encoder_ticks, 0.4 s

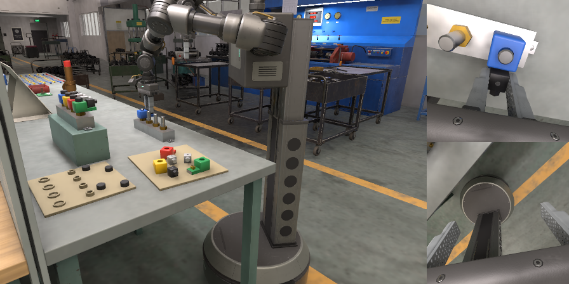R joints 127 34 -85 142 -79 38 -156, 334 -194 1163, 0 0 -100, 0 -100 0, 110. L joints 104 -15 -121 76 -59 21 -144, 513 -65 935, 0 0 -100, 54 -84 0, 23. Torso joints 760. Base. Camera 394 1306 1253, -12 -94 -33, -99 13 0
3496,2429,1076,3664,1154,2484,272,110,3232,1880,667,2915,1381,2287,404,23,760,0,0,2048

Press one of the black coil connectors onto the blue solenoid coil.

3495,2430,1076,3665,1154,2484,271,110,3233,1880,667,2915,1381,2288,404,34,760,0,0,2048
